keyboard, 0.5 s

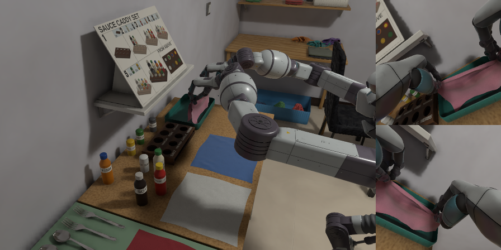R 108 629 1401, -32 94 12, -88 -34 34, 3, tips 20 41 151, 31 56 153, 6 73 152. L 40 628 1224, -32 94 12, 88 34 -32, 0, tips 24 -66 148, 30 -82 153, 7 -54 151. Base. Camera 768, 0 53 85, 100 0 0

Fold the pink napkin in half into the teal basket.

R> a4 f6 w1 x3 L> a6 f6 w1
